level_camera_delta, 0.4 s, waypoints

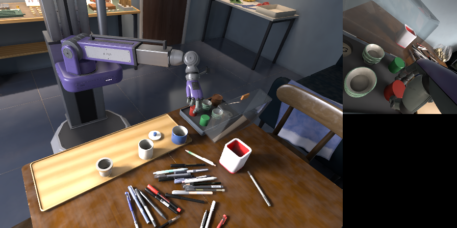R 179 623 801, 0 100 -1, 24 -1 -97, 35, tips 16 22 122, 25 71 123, 5 73 123, -8 29 63, -18 31 56. Base. Camera 682, 7 64 76, 99 -10 0

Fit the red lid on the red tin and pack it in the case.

R500500500500500500507t500495500i500504500m500504500r500500500l501501501 B500500500
